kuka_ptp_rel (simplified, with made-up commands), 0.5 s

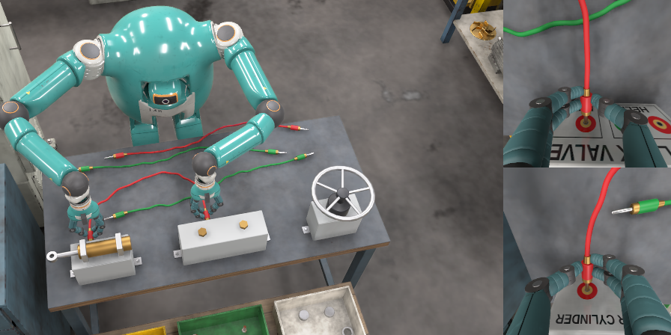R joints 95 73 -77 89 91 -79 -54, 566 -316 68, 13 -2 -99, -4 100 -2, 9, tips 0 -14 144, 12 11 146, -12 13 146. L joints 96 36 -62 78 77 -93 -31, 570 51 68, 12 0 -99, 4 100 0, 9, tips 0 13 145, 12 -12 146, -12 -14 146. Torso joints 447. Base. Camera 1458 -121 1681, -53 18 -83, 24 97 6

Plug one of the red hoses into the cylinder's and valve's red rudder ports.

R: PTP_REL {A1 1.50, A2 -2.50, A3 -1.73, A4 -5.26, A5 0.93, A6 0.35, A7 -2.71}
R: GRIP(0.0)
L: PTP_REL {A1 0.90, A2 -1.87, A3 -0.20, A4 -5.62, A5 -0.25, A6 0.71, A7 -3.49}
L: GRIP(0.0)
